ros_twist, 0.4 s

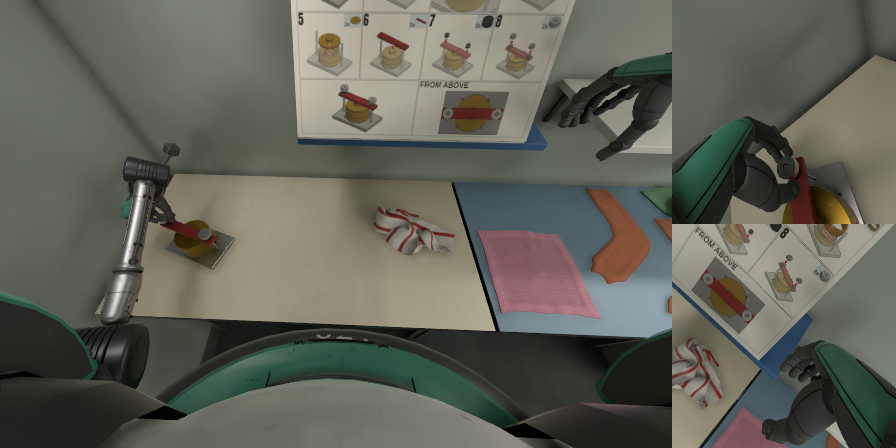R 419 -379 1193, 0 1 -100, 98 18 0, 65, tips 15 7 124, 21 86 126, 4 86 125, -13 87 122, -28 89 109. L 438 489 892, 1 -1 -100, -9 -100 1, 29, tips 15 -24 124, 24 -68 125, 6 -68 125, -9 -41 57, -22 -42 51. Base. Head 2 55. Camera 79 2 1430, 55 2 -83, 4 -100 0

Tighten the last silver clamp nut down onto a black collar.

right_twist: {linear: {x: 0.000, y: 0.000, z: 0.000}, angular: {x: 0.00, y: 0.00, z: 0.00}}
right_gripper: {position: 0.065}
right_thumb: {thumb_x: 0.000, thumb_y: 0.000, thumb_z: 0.000}
right_index: {index_x: 0.000, index_y: 0.000, index_z: 0.000}
right_middle: {middle_x: 0.000, middle_y: 0.000, middle_z: 0.000}
right_ring: {ring_x: 0.000, ring_y: 0.000, ring_z: 0.000}
right_little: {little_x: 0.000, little_y: 0.000, little_z: 0.000}
left_twist: {linear: {x: -0.001, y: -0.002, z: 0.001}, angular: {x: 0.00, y: 0.02, z: 1.32}}
left_gripper: {position: 0.030}
left_thumb: {thumb_x: 0.000, thumb_y: 0.000, thumb_z: 0.000}
left_index: {index_x: 0.000, index_y: 0.000, index_z: 0.000}
left_middle: {middle_x: 0.000, middle_y: -0.003, middle_z: 0.003}
left_ring: {ring_x: -0.002, ring_y: -0.002, ring_z: 0.010}
left_little: {little_x: -0.002, little_y: 0.003, little_z: 0.017}
cmd_vel: {linear: {x: 0.000, y: 0.000}, angular: {z: 0.000}}
head: {pan: 0.00, tilt: 0.00}
